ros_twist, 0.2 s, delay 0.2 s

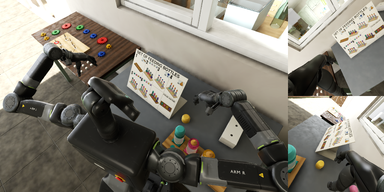R 391 -254 204, -1 1 -100, 52 86 0, 68, tips 15 5 124, 24 88 125, 6 89 125, -10 40 66, -21 39 60. L 329 433 294, 0 -1 -100, -94 34 0, 96, tips 15 12 123, 21 -106 124, 4 -106 125, -13 -107 122, -28 -104 102. Base. Camera -123 -254 974, 49 33 -81, 45 -89 -10

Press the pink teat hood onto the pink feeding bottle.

right_twist: {linear: {x: 0.148, y: -0.060, z: -0.057}, angular: {x: -0.02, y: 0.02, z: -1.53}}
right_gripper: {position: 0.068}
right_thumb: {thumb_x: 0.000, thumb_y: 0.000, thumb_z: 0.000}
right_index: {index_x: 0.000, index_y: 0.000, index_z: 0.000}
right_middle: {middle_x: 0.000, middle_y: 0.000, middle_z: 0.000}
right_ring: {ring_x: 0.000, ring_y: 0.000, ring_z: 0.000}
right_little: {little_x: 0.000, little_y: 0.000, little_z: 0.000}
left_twist: {linear: {x: 0.000, y: 0.000, z: 0.000}, angular: {x: 0.00, y: 0.00, z: 0.00}}
left_gripper: {position: 0.096}
left_thumb: {thumb_x: 0.000, thumb_y: 0.000, thumb_z: 0.000}
left_index: {index_x: 0.000, index_y: 0.000, index_z: 0.000}
left_middle: {middle_x: 0.000, middle_y: 0.000, middle_z: 0.000}
left_ring: {ring_x: 0.000, ring_y: 0.000, ring_z: 0.000}
left_little: {little_x: 0.000, little_y: 0.000, little_z: 0.000}
cmd_vel: {linear: {x: 0.000, y: 0.000}, angular: {z: 0.00}}
